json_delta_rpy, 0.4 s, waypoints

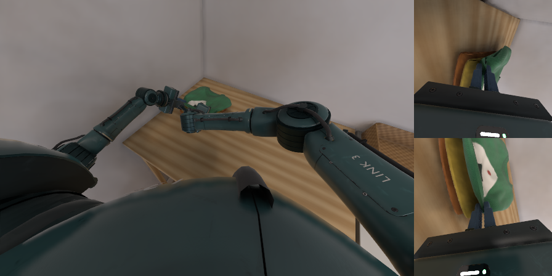R 564 144 825, 81 -3 -59, 56 -27 78, 7. L 624 278 825, 71 -35 -61, 56 -26 79, 7. Base. Head 14 53. Camera 101 18 1276, 59 15 -79, 25 -97 0

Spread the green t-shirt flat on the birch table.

{"right": {"position": {"x": 8.7, "y": -3.7, "z": 10.8}, "grip": 0.07}, "left": {"position": {"x": 9.3, "y": -3.5, "z": 9.9}, "grip": 0.06}, "base": {"forward": 0.2, "left": 0.1, "turn_left": 0.0}}
